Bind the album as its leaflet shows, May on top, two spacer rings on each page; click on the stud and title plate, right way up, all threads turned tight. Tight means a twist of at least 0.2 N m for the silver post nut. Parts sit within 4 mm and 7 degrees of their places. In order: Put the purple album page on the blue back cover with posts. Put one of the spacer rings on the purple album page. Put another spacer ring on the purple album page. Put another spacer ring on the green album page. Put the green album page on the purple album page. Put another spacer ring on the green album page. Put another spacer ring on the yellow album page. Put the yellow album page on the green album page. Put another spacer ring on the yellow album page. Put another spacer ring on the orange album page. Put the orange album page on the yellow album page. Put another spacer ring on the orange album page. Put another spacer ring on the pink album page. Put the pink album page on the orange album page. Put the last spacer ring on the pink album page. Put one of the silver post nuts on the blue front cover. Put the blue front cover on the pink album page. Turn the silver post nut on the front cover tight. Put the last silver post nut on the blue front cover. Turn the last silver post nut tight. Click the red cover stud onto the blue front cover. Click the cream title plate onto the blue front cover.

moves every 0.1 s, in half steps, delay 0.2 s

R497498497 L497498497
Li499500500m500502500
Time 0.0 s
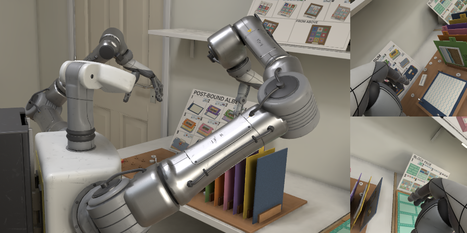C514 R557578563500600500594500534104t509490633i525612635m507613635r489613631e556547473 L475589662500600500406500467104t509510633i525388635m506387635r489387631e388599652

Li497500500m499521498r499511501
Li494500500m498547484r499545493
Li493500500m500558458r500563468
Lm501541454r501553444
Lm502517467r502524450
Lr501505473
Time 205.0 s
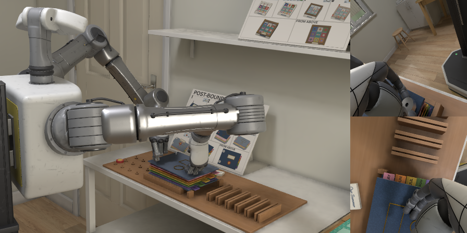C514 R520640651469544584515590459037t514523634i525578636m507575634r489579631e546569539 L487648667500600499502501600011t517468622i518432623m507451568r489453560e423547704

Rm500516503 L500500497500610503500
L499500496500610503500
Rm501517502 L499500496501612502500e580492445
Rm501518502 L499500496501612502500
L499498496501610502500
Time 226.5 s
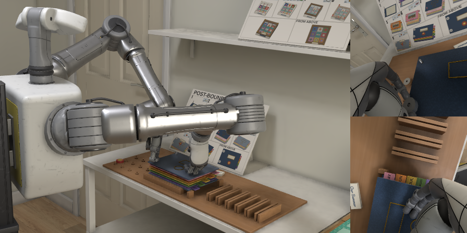C514 R520639651469544584515590459039t514523634i525578636m506578636r489579631e546569539 L486648667499600500504500400015t516471622i518429624m507451568r489454560e448535683

Rm500523501 L502500499500390500500t500501500m500501503r500501503
L502500499500390500500m500502507r500502506e511542509
L502502499500390500500t500499500m500502508r500503507
L502502499500388500500m500501508r500502507
L501500502499388498500r500501505
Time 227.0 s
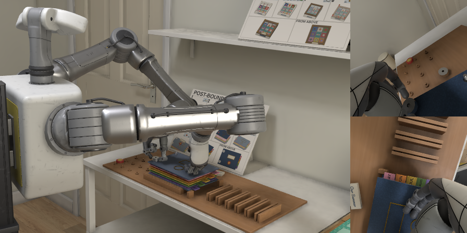C514 R520639651469544584515590459039t514523634i525578636m506578635r489579631e546569539 L487648667499600501589501454018t516473622i517426624m507453574r489456565e453546685

L500500503499390498500m500499504e467534539
L500500503499390498500r500500502
Rm501523502 L501500502500388497500
L501500502500388497500
L500500503499388498500e424508546
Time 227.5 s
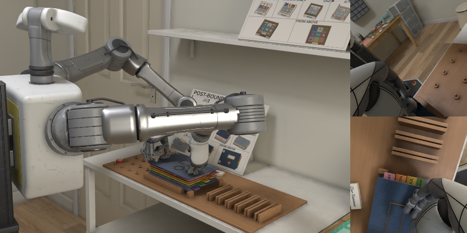C514 R520639651469544584515590459039t514523634i525578636m506578635r489579631e546569539 L487648667499600501584500554018t516473622i517425624m507453580r489457571e442554695

L500500503499388498500
L500498503500388497500
L498498501499388496500
L498498501499388496500
L500498503500388497500e419474516
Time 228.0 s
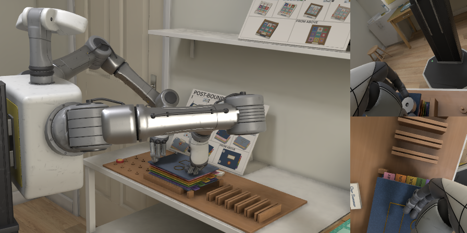C514 R520639651469544584515590459039t514523634i525578636m507578636r489579631e546569539 L487648667498600501495499600018t516473622i517425624m507453580r489457571e419553707

L500498500500388497500
Rm500523501 L499498498502388496500
L499498498502392496500
L502496499500410494500
L502496499502430496500e517468483
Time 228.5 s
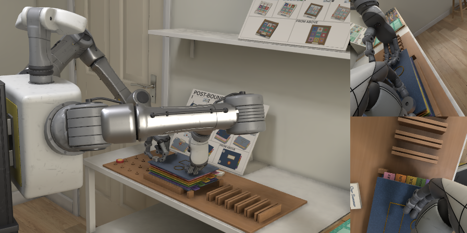C514 R520639651469544584515590459039t514523634i525578636m507578636r489579631e546569539 L487648668498600500411498545018t516473622i517426624m507453580r489457571e408540706

L500498500502440499500e512492492
L494502502503438500500e514506498
L500500500503420497500e518532508
L499500498504400499500e527564519
L496500498504392502500e553570510
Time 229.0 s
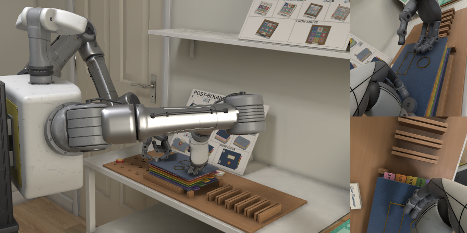C514 R520639651469544584515590459039t514523634i525578636m506578635r489579631e546569539 L487648668500600499402500480018t516473622i517426624m507453580r489457571e411538704

L496500498504390502500
L497500497504390502500e608514463
L499500496504396502500
L499498496506434500500
hold
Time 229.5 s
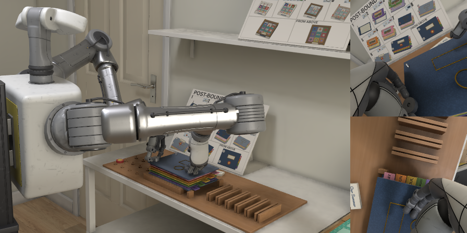C514 R520639651469544584515590459039t514523634i525578636m506578635r489579631e546569539 L487648668500600499466499406018t516473622i517426624m507453580r489457571e431548701

hold
L500498500501500502500
hold
Rm500524502
Lt500498500i500503500
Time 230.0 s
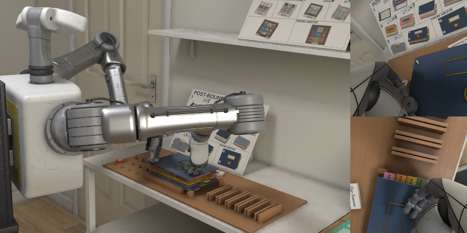C514 R520639651469544584515590459039t514523634i525578636m506578635r489579631e546569539 L486648667499600500475500403018t516473622i517426624m507453580r489457571e434548699

Lt501495500i501506500
L502500499499500498500e503496495
Lt501495500i501506500e500496500
Lt500498500i500503499
L499500498500502500500t500494498i501507497m500500498r500499498
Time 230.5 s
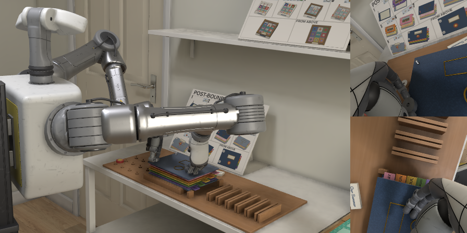C514 R520639651469544584515590459039t514523634i525578636m506578636r489579631e546569539 L487648667500600500475500403012t516469622i518430625m507453580r489457571e434547699

L499500498500504500500t501490496i502511494m500500496r500500497
L499500498500506500500t501488496i502512494r500500497
Rm501523501 L500498497500512500500t501488497i502512495m500500497r500500497
L502498499500534500500t501489497m500500497r500500497
L500498500500558500500t501489497m500500497r500500497e452500520
